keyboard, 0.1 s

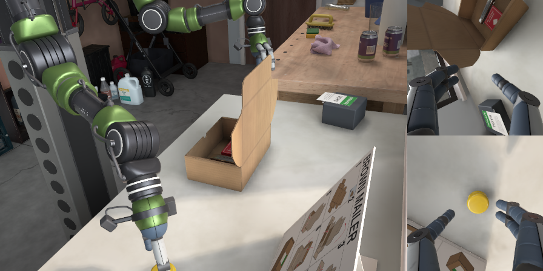R -128 531 478, 0 100 0, -33 0 94, 74, tips 0 -46 145, 12 45 147, -12 45 147. L 171 406 1108, 11 61 -78, -8 79 61, 60, tips 0 39 146, 12 -38 147, -12 -38 147. Base. Camera 607, -4 49 87, 100 8 0

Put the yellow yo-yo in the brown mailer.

R> d1 f12 w2 x2 thumb 0 2 0 index 0 -1 0 middle 0 -1 0
